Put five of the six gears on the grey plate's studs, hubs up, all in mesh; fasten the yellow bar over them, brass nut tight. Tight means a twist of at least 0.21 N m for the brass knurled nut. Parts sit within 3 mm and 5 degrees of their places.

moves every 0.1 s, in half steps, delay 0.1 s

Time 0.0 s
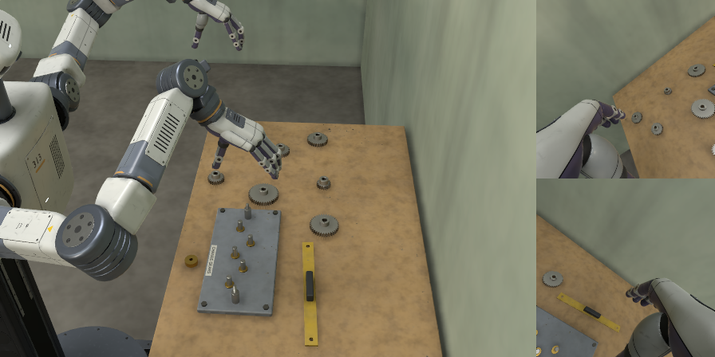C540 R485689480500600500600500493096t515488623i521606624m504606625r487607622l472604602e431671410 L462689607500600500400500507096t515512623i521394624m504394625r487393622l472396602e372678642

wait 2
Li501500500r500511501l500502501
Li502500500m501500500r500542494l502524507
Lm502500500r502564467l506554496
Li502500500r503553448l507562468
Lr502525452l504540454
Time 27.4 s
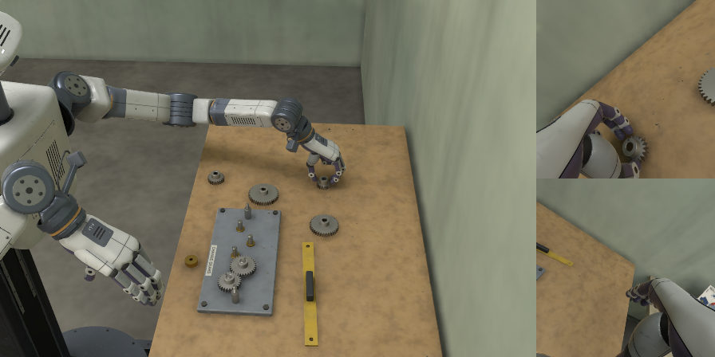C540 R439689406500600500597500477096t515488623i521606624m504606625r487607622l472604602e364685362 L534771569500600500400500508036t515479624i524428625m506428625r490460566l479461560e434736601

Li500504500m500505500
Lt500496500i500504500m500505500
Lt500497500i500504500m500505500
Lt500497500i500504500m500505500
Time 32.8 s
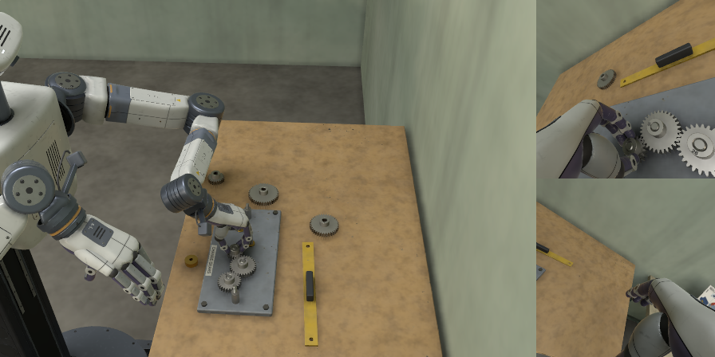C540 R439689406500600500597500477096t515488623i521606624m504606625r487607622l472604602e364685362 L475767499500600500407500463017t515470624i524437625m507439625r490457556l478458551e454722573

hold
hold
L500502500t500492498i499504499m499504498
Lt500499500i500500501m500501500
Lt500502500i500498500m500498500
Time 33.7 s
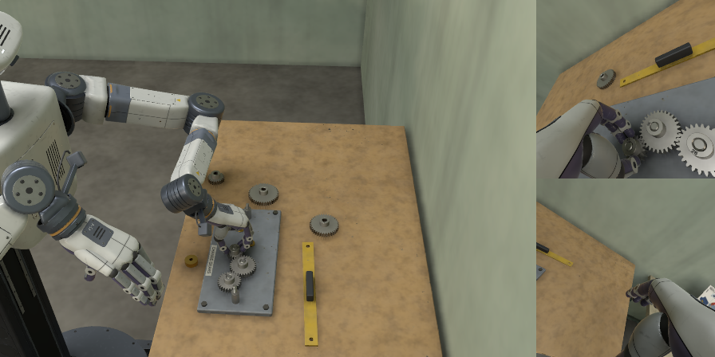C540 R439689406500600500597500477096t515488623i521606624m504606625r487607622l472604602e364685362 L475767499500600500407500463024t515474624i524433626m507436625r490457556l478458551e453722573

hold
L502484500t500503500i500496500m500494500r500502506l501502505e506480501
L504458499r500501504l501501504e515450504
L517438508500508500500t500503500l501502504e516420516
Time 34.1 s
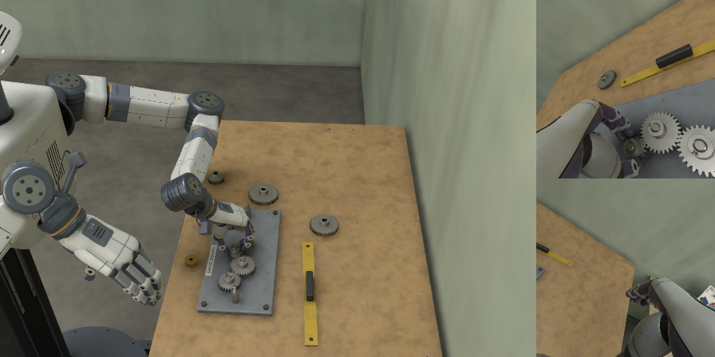C540 R439689406500600500597500477096t515488623i521606624m504606625r487607622l472604602e364685362 L475765499500600500407500463031t515476624i524430626m507430625r490459560l478460554e454721573

L541432521500520500500r500500502l500501504e506422544
L565448534500530502500r500500502l500501504e492444564
L582476542500538502500l500499503e481474571
L589500545500540500500r500500502l501500502e475498570
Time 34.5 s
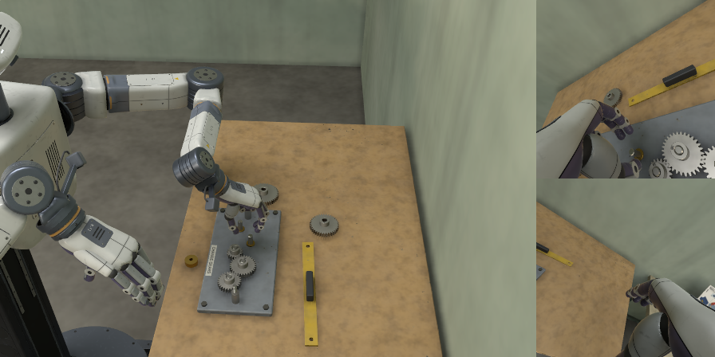C540 R439689406500600500597500477096t515488623i521606624m504606625r487607622l472604602e364685362 L485754504500600500403500477035t515478624i524428626m507428625r490459563l478461558e455707580

L591510547500540498500r500500502
L591512545500540498500r500500502
L591512547500542498500
L591512545498542500500r500501501
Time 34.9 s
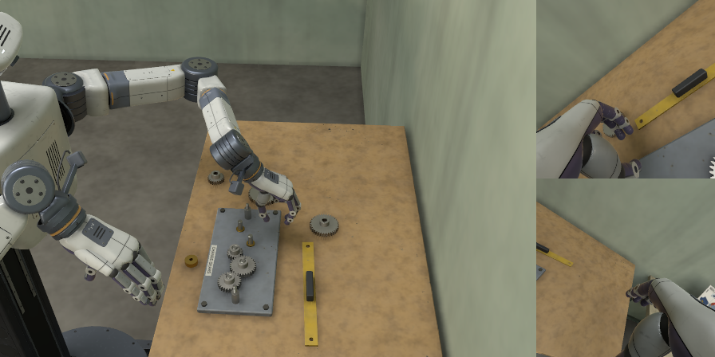C540 R439689406500600500597500477096t515488623i521606624m504606625r487607622l472604602e364685362 L503755513500600501400500506035t515478624i524428626m507428625r490459565l479461560e450706592

L591512547498542500500
L589512545498542498500
L589514545500540498500
L576520539500534498500
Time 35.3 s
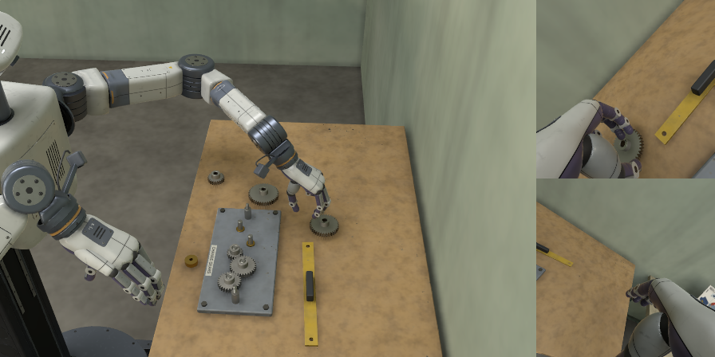C540 R439689406500600500597500477096t515488623i521606624m504606625r487607622l472604602e364685362 L521757522500600500406500534035t515478624i524428626m507428625r490460566l479461560e448706597

L556530527500526498500e508506485
L532530514500516498500
hold
L502504502
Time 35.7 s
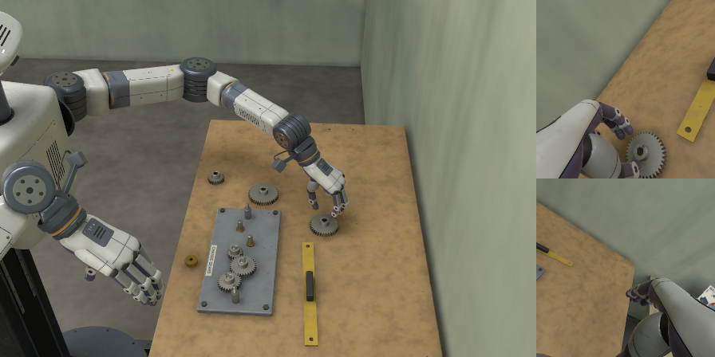C540 R439689406500600500597500477096t515488623i521606624m504606625r487607622l472604602e364685362 L531762527500600500413500549035t515478624i524428626m507428625r490460566l479461560e449707594

hold
hold
L500520500
L500540500
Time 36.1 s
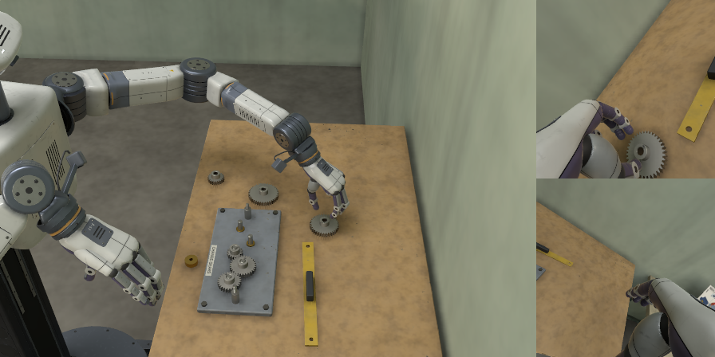C540 R439689406500600500597500477096t515488623i521606624m504606625r487607622l472604602e364685362 L532762527501600500413500549035t515478624i524428626m507428625r490460566l479461560e449708594

L500548500
L500540500
L500524500
hold
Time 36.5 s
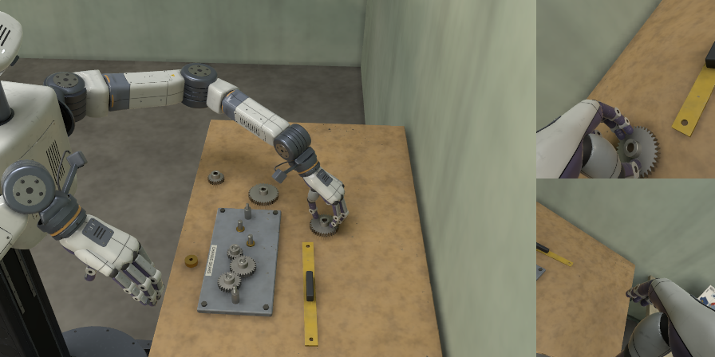C540 R439689406500600500597500477096t515488623i521606624m504606625r487607622l472604602e364685362 L532771527500600500413500549035t515478624i524428626m507428625r490460566l479461560e449711593

hold
Lt500495500i500506500m500505500
hold
Li500506500m500505500
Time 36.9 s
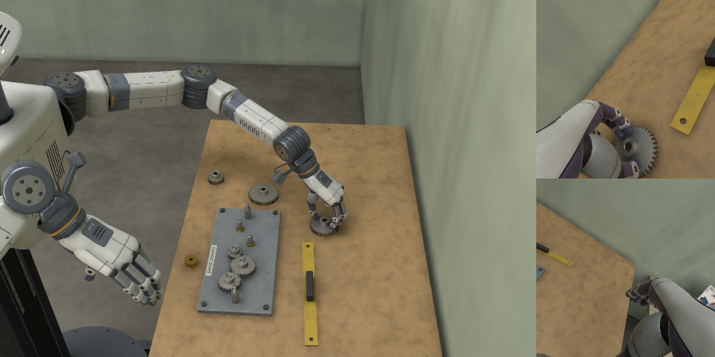C540 R439689406500600500597500477096t515488623i521606624m504606625r487607622l472604602e364685362 L531772527501600500413500549031t515476624i524431626m507430625r490460566l479461560e449712593

Lt500496500i500506500m500506500
Lt500496500i500506500m500505500
Lt500496500i500506500m500506500
Lt500501500i499501500m500506500
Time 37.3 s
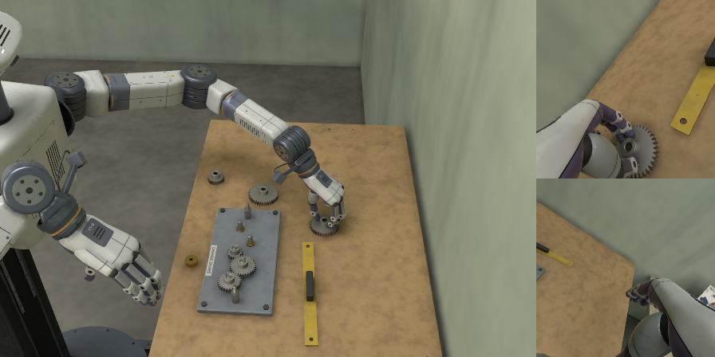C540 R439689406500600500597500477096t515488623i521606624m504606625r487607622l472604602e364685362 L531771527501600500413500549020t515472624i524437626m507436626r490460566l479461560e449712593

Lt500496499i499504499m500502499
Lt501487496i498508497m499505497r500499498l500499498
Lt501482495i499509497m499506496r500500497l501500497
L500500500
Li499509497r500500497l501500497
Lt501483495i498509497m500506498r500500497
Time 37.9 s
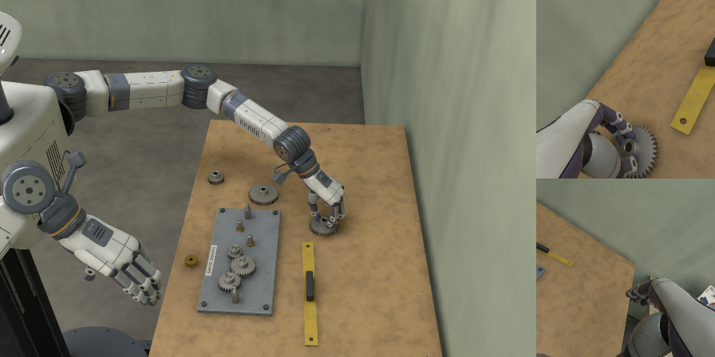C540 R439689406500600500597500477096t515488623i521606624m504606625r487607622l472604602e364685362 L531772527501600500413500549017t515471624i524439626m506439625r490460563l479461557e449712593

Ll500500497
Lr500500497l500500498
hold
L489494495500502502500r500499497l500499498
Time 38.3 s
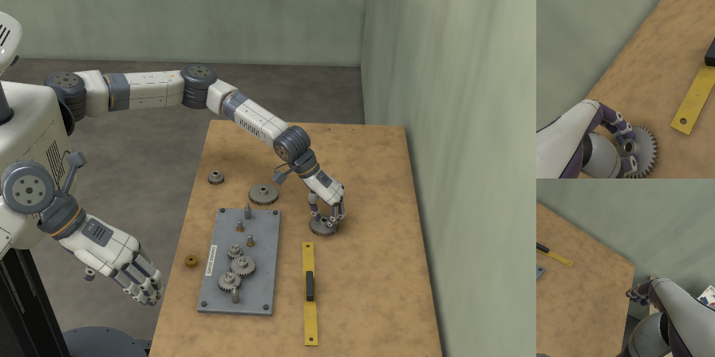C540 R439689406500600500597500477096t515488623i521606624m504606625r487607622l472604602e364685362 L531772527501600500413500549017t515471624i524439626m506439625r490460560l479461554e449712593

L468486486500504502500
L442472475500508500500t502483495i498510497m500507497l500499498
L419460468500510498500t503480493i498511496m500508496r499499499
L407452466498512500500t503478493i498512496m500510496l500499499
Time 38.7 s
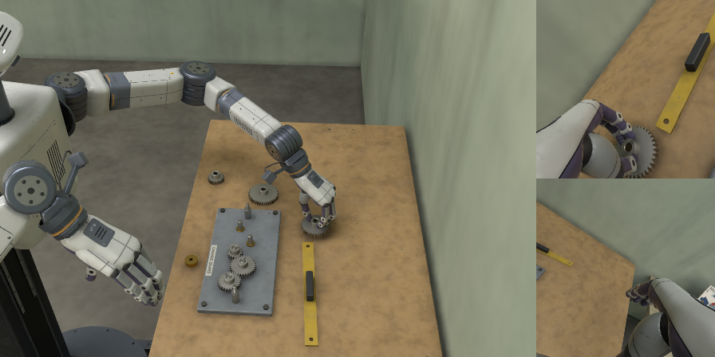C540 R439689406500600500597500477096t515488623i521606624m504606625r487607622l472604602e364685362 L524768524500600501415500552017t514470624i524439626m506439625r491459557l479460552e447711596

L403454464498514502500r499499499e484476532
L404456462500514502500i498513496m499510496r500499499l500499499
L402456460500514500500t503478492
L402460462500512500500
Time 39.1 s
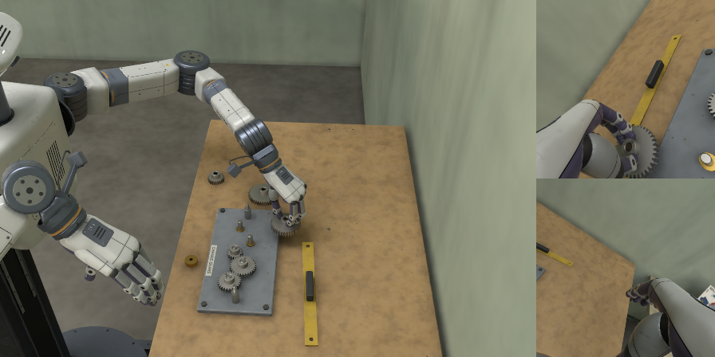C540 R439689406500600500597500477096t515488623i521606624m504606625r487607622l472604602e364685362 L504760516500600500420500560016t515470624i524439626m506439625r490458556l478459551e444707603

L405468464500512502500
L421488470500510502500
L449516478500508502500
L474526489
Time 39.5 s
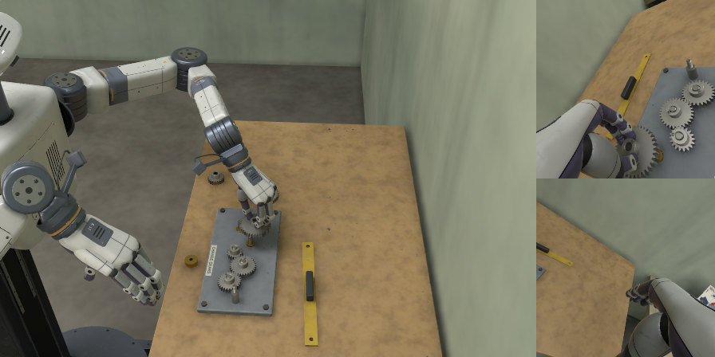C540 R439689406500600500597500477096t515488623i521606624m504606625r487607622l472604602e364685362 L486755510501600500425500566016t515470624i524439626m506439625r490458556l478459551e442706605

L489516495
L498502498
hold
hold
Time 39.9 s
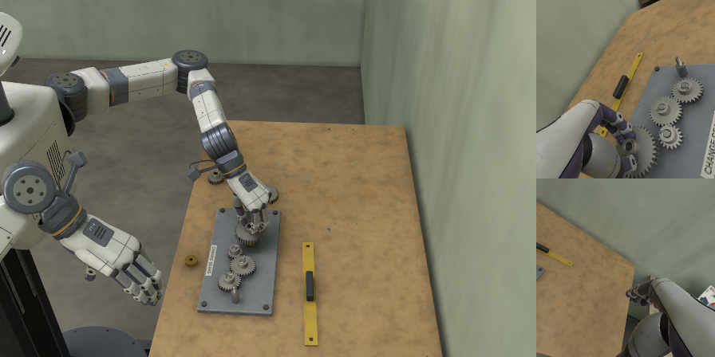C540 R439689406500600500597500477096t515488623i521606624m504606625r487607622l472604602e364685362 L484759509500600500425500567016t515470624i525439626m506439625r490458556l478459551e442708605

L500500500500506500500
L500504500500512500500
L500506500500512500500
L500508500500510500500
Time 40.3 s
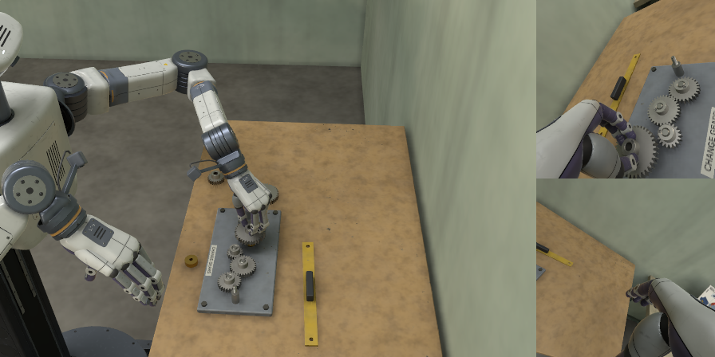C540 R439689406500600500597500477096t515488623i521606624m504606625r487607622l472604602e364685362 L484760509500600500429500570016t515470624i525439626m506439625r490458556l478459551e442708605

L500512500
L498518500
L498520500e498502502
L500520500
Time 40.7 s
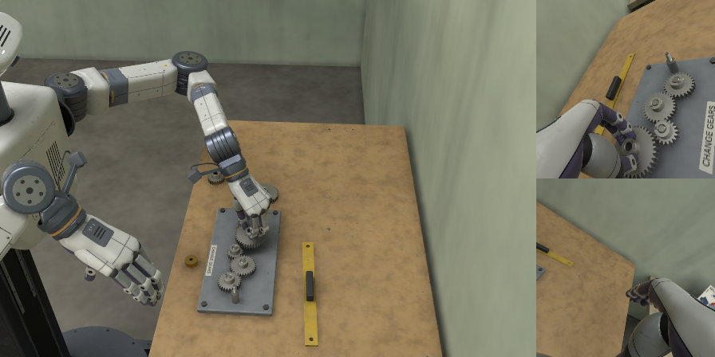C540 R439689406500600500597500477096t515488623i521606624m504606625r487607622l472604602e364685362 L484763509500600500431500573016t515470624i525439626m506439625r490458556l478459551e442709605

L500520500
L498520500
L498514500
hold
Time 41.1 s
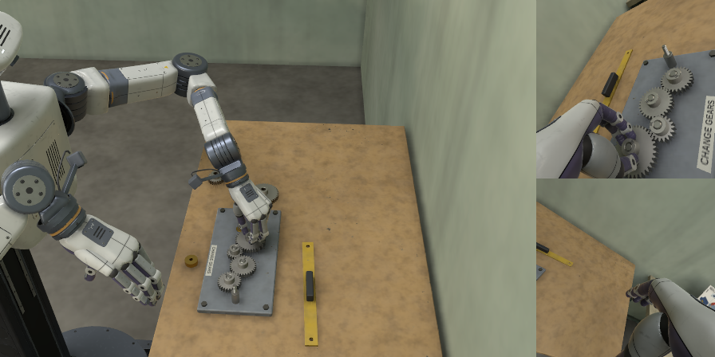C540 R439689406500600500597500477096t515488623i521606624m504606625r487607622l472604602e364685362 L484767509500600500431500573016t515470624i524439626m506439625r490458556l478459551e442710605

hold
hold
hold
L500502500t501489497i498507498m500505498
Lt500499500i500501500m500501500
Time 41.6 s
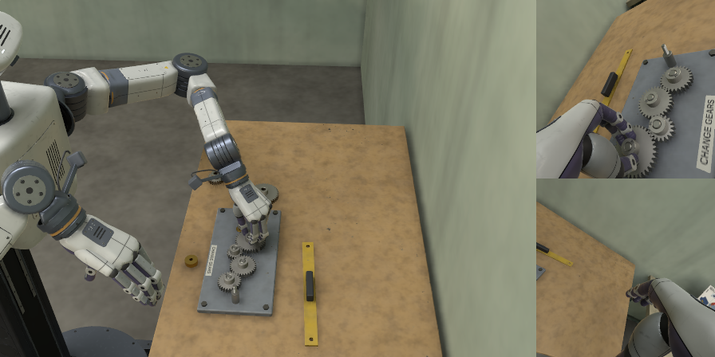C540 R439689406500600500597500477096t515488623i521606624m504606625r487607622l472604602e364685362 L484767509500600500431500573016t515470624i524439626m506439625r490458556l478459551e442711605

Lt500502500i500498500m500498500
Lt500504500i500496500m500496500
Lt500505500i500491500m500493500r500501502l500501501
Lt500505500i500491499m500493500r500503503l501503503
Lt500501500i499492499m500496500r500501506l501502505
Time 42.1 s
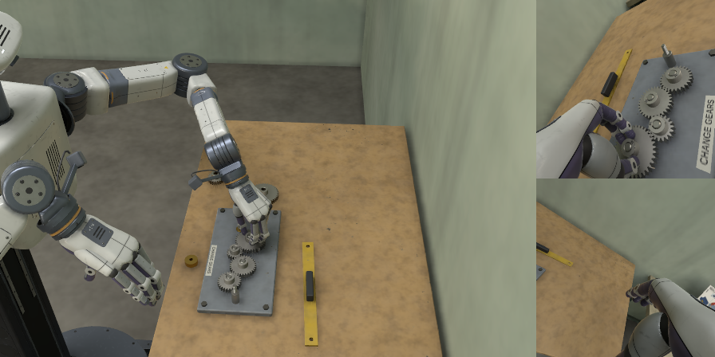C540 R439689406500600500597500477096t515488623i521606624m504606625r487607622l472604602e364685362 L484767509500600500431500573024t515474624i524436626m506435625r490458556l478459551e442711605

Li499495499m500499500r500501504
L500486502t501502500i499496500m500496500r500500503
L498460502i500499500r500500502l500499503
L492438519r500500502l500500504
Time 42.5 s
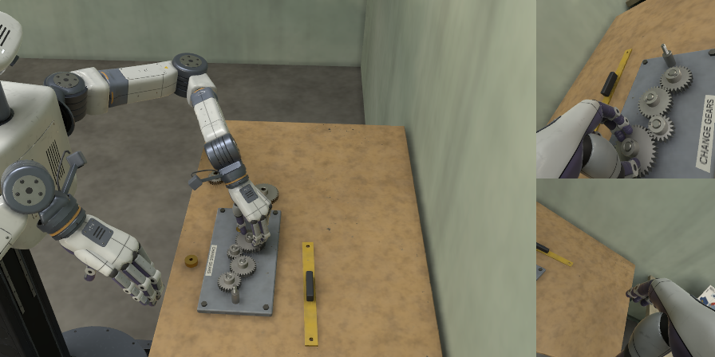C540 R439689406500600500597500477096t515488623i521606624m504606625r487607622l472604602e364685362 L484767509500600500431500573032t515476624i523428625m506430625r490460562l479461556e442710605

L482430547500498500500t500501500m500499500r500500502l500500503
L470448577r500500502
L462476596500496500500m500501500r500500502
L459500604r500500502
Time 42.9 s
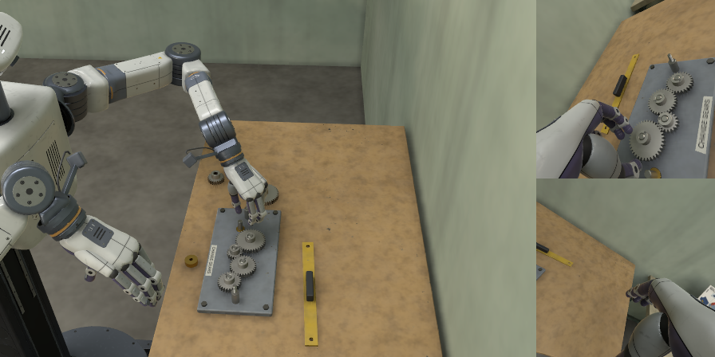C540 R439689406500600500597500477096t515488623i521606624m504606625r487607622l472604602e364685362 L481755518500600500431500572036t515478624i523427625m506427625r490460564l478461559e436705613

L458510608500496500500
L456512609
L456510609500496502500
L455510607500496502500
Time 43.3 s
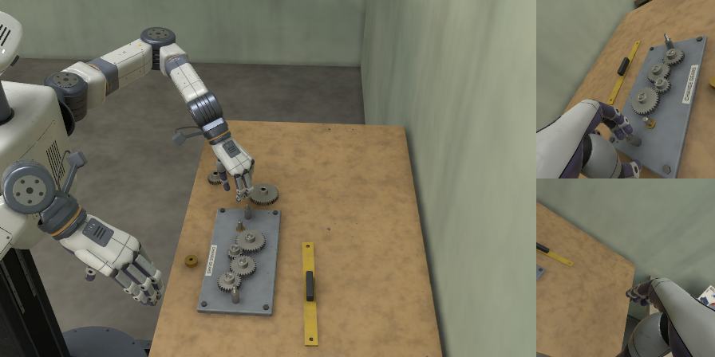C540 R439689406500600500597500477096t515488623i521606624m504606625r487607622l472604602e364685362 L472755539501600500429500570036t515478624i523427625m506428625r490460566l479461559e416701629

L457510606500496500500
L457512606500496500500
L457514604e390470520
L465520587500498502500e413478511
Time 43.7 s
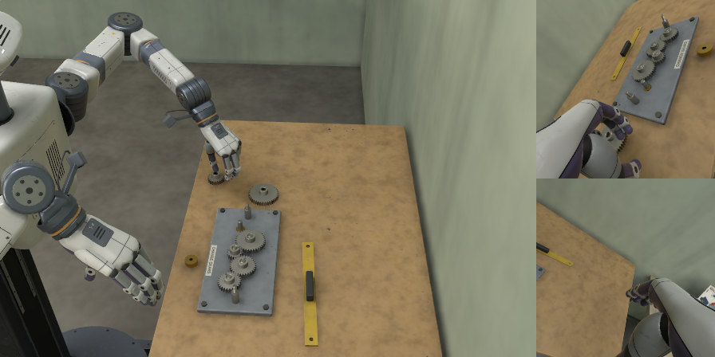C540 R439689406500600500597500477096t515488623i521606624m504606625r487607622l472604602e364685362 L463757561501600500427500568036t515478624i523427625m506428625r490460566l479461559e392695638

L476526564e440490506
L486524534500498500500e474494499
L496514515
hold
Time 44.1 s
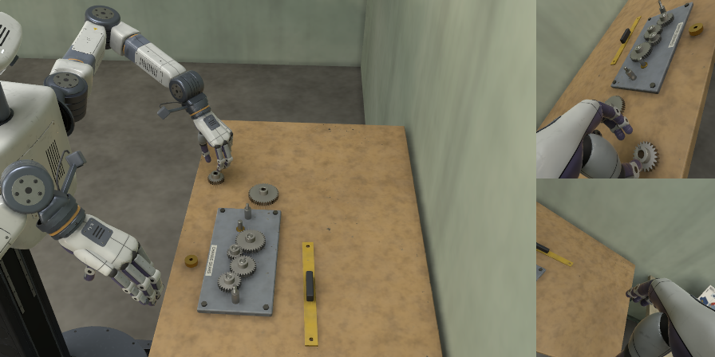C540 R439689406500600500597500477096t515488623i521606624m504606625r487607622l472604602e364685362 L458762575500600500426500567036t515478624i523427625m506428625r490460566l479461559e378691640

hold
hold
L500520500
L500540500
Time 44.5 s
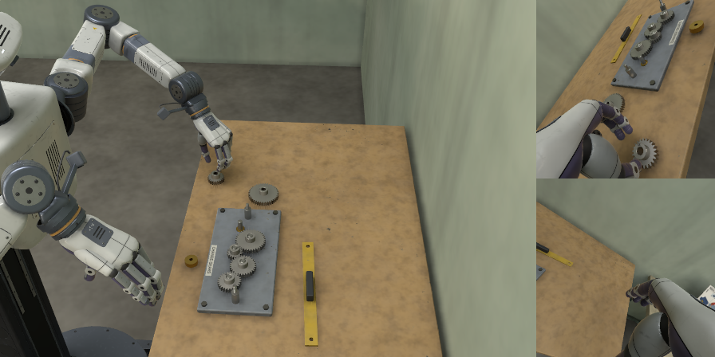C540 R439689406500600500597500477096t515488623i521606624m504606625r487607622l472604602e364685362 L458763575501600500426500567036t515478624i523427625m506428625r490460566l479461559e378691640

L500548500
L500540500
L500522500
L500508500
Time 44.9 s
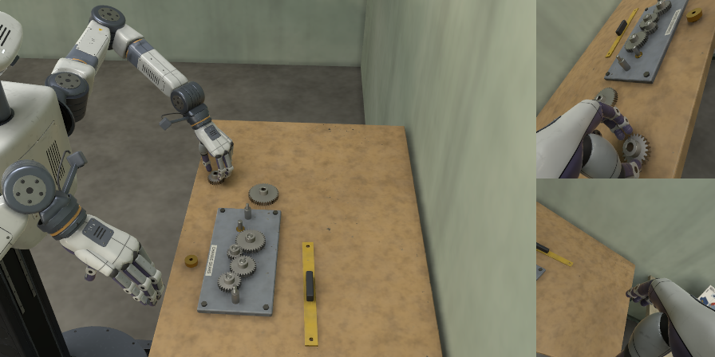C540 R439689406500600500597500477096t515488623i521606624m504606625r487607622l472604602e364685362 L458771575500600500426500567036t515478624i523427625m506428625r490460566l479461559e381692640

hold
Lt500495500i500503500m500505500
hold
Li500503500m500505500
Lt500496500i500503500m500505500
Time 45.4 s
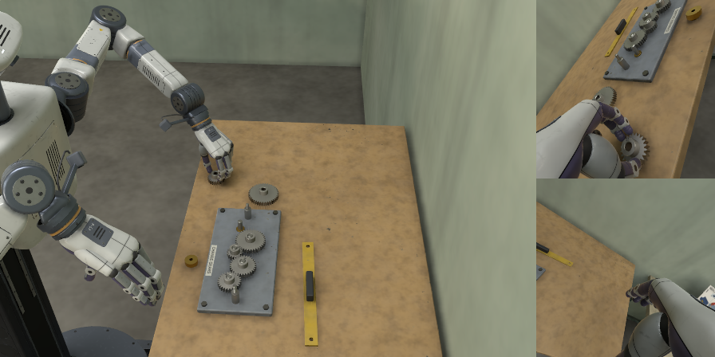C540 R439689406500600500597500477096t515488623i521606624m504606625r487607622l472604602e364685362 L458772575500600500426500567030t515475624i523429625m506432625r490460566l479461559e382692640

Lt500497500i500503500m500505500
Lt500496500i500503500m500505500
Lt500496500i500503500m500505500
Lt500501500i500503501m500501500
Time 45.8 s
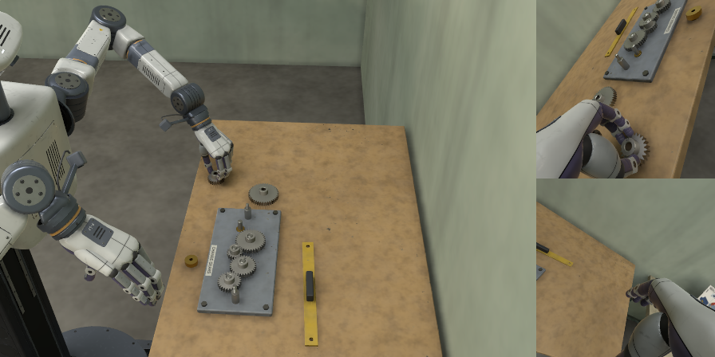C540 R439689406500600500597500477096t515488623i521606624m504606625r487607622l472604602e364685362 L458771575500600500426500567021t515471625i523434625m506437626r490460566l479461559e382692640

Li500503501
Li500504500
Li500506500
Li500507500
Lt500495499i500503499m500503499
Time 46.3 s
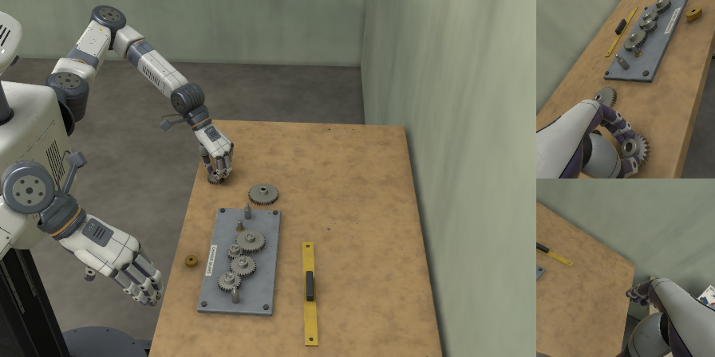C540 R439689406500600500597500477096t515488623i521606624m504606625r487607622l472604602e364685362 L458771575500600500426500567021t515473624i524437626m506437626r490460566l479461559e382692640

Lt501488498i499504498m500505498r500500498l500500498
Lt501483495i499505497m500507497r500500497l501500497
hold
Lt501487497i499507498r500500497l501499497
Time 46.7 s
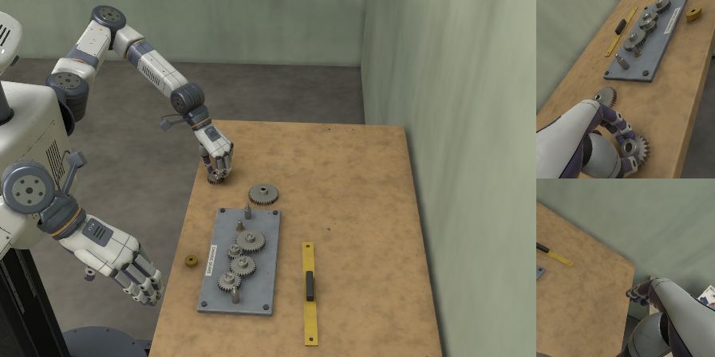C540 R439689406500600500597500477096t515488623i521606624m504606625r487607622l472604602e364685362 L458772575500600500426500567018t515471624i524438626m506439625r490460564l479461558e382692640

Lt501488497r500500497
Ll500500498
Lr500500497l500500498
hold
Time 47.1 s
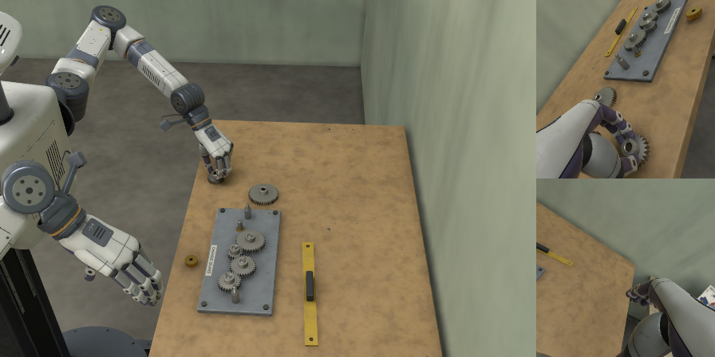C540 R439689406500600500597500477096t515488623i521606624m504606625r487607622l472604602e364685362 L458772575500600500426500567017t515471624i524438626m506439625r490460560l479460554e382692640

hold
L506492481500492502500r500499498l500499498
L515482460500482502500
L524470438500472500500t501487497m500507498
L527464428500466498500r499499499l500499499
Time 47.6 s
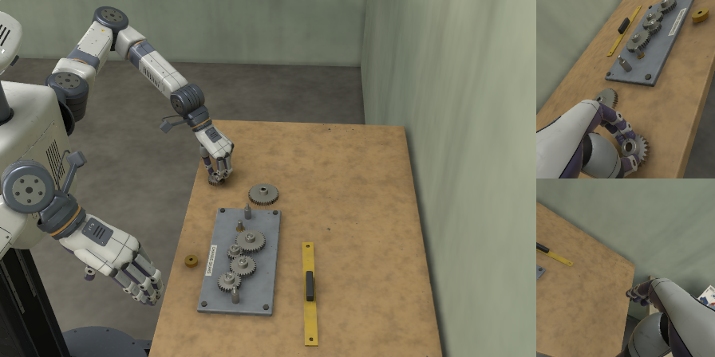C540 R439689406500600500597500477096t515488623i521606624m504606625r487607622l472604602e364685362 L459770572499600500422500562017t515471624i524439626m506439625r490460558l479459552e384693640

L530460419500462498500t501485496i498508497m500507497
L530458418500460500500t501483495i498509497m499508496
L530460418500460500500t502482494m499509496r500499499
L532460417500460500500
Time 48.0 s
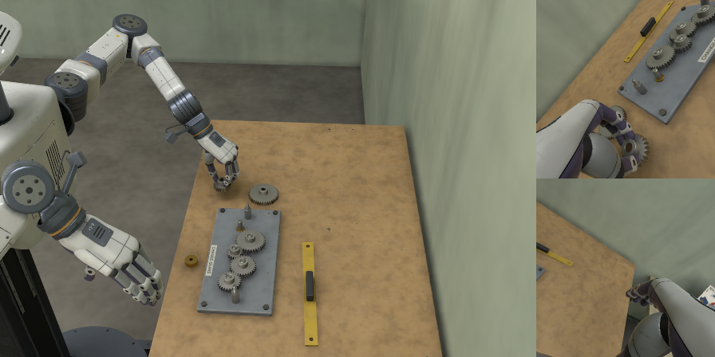C540 R439689406500600500597500477096t515488623i521606624m504606625r487607622l472604602e364685362 L465763556500600500409500541017t515471624i524439625m506439625r490459557l478458551e400698636

L532462417500462500500m500508497r500499499e621518438
L530460418500462500500e620510428
L530462418500462500500e618502412
L530466419500462500500
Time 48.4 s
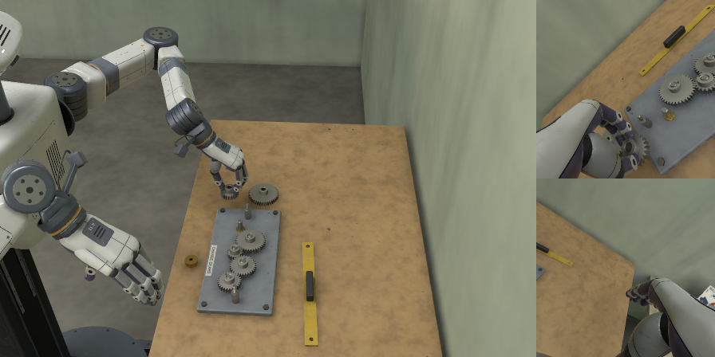C540 R439689406500600500597500477096t515488623i521606624m504606625r487607622l472604602e364685362 L471755540500600500401500515016t516470624i524439625m506439625r490458556l478458551e423702624

L527490426502464500500
L523516432500468500500
L514540456500480500500
L508546481500490500500
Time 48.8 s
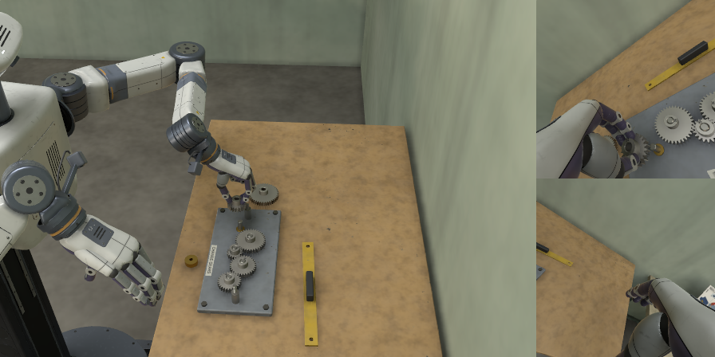C540 R439689406500600500597500477096t515488623i521606624m504606625r487607622l472604602e364685362 L477752524500600500401500490016t516470624i524439625m506439625r490458556l478458551e443704605

L502532498
Lt501483495r500499500
L498500500
hold
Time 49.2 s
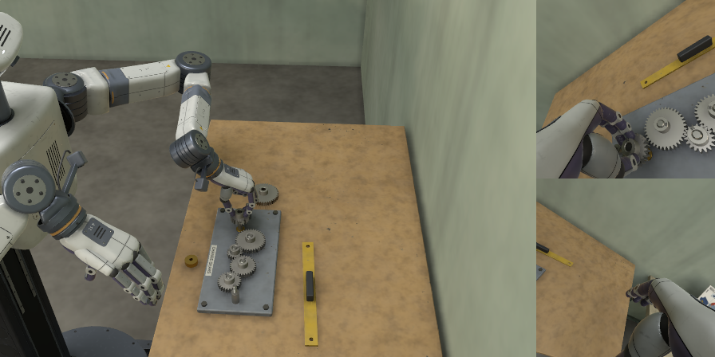C540 R439689406500600500597500477096t515488623i521606624m504606625r487607622l472604602e364685362 L478759522500600500401500485017t516470624i524439625m506439625r490458556l478458551e445707602

hold
L500500500500494500500
L500502500500488500500
L500504500500486500500
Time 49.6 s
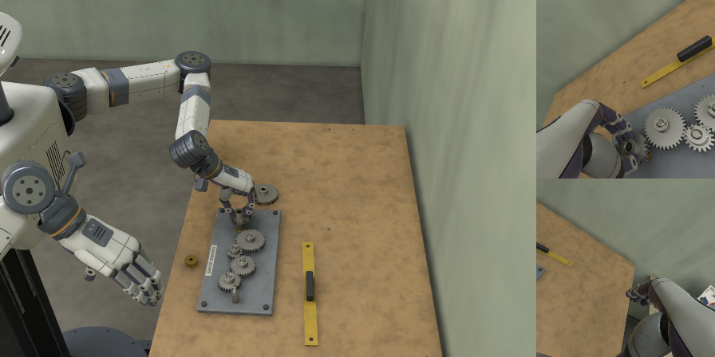C540 R439689406500600500597500477096t515488623i521606624m504606625r487607622l472604602e364685362 L477759522500600500401500484017t516470624i524439625m506439625r490457556l478458551e445707601

L500504500500486500500
L500506500500488500500
L500510500
L500516500
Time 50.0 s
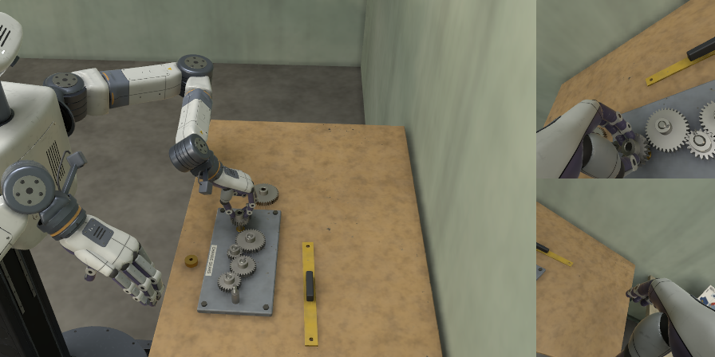C540 R439689406500600500597500477096t515488623i521606624m504606625r487607622l472604602e364685362 L478760522500600500403500475017t516470624i524439625m506439625r490457556l478458551e446709599

L500520500
L500520498
L500520498e501504494
L498520498e501502494
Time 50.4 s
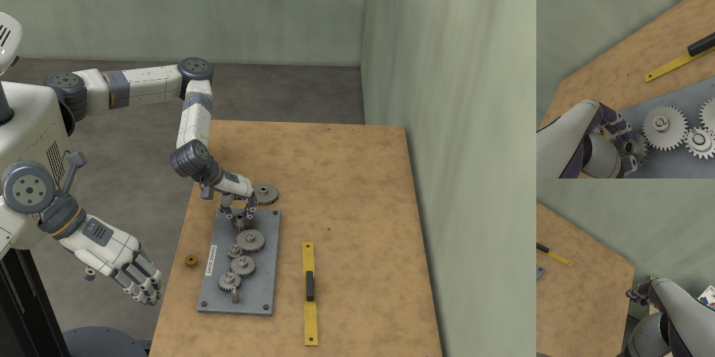C540 R439689406500600500597500477096t515488623i521606624m504606625r487607622l472604602e364685362 L478764522500600500404500474017t516470624i524439625m506439625r490457556l478458551e446711598

L498520498
hold
hold
hold
